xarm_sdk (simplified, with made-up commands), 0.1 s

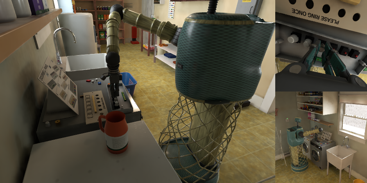R 583 -122 58, 1 0 -100, -4 -100 0, 16. Base. Camera 718 813 573, -26 -84 -47, -96 29 1
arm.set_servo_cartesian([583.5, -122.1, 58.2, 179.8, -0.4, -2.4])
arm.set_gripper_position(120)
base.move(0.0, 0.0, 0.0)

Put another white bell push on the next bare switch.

arm.set_servo_cartesian([584.6, -122.9, 57.2, 179.7, -0.3, -2.4])
arm.set_gripper_position(0)
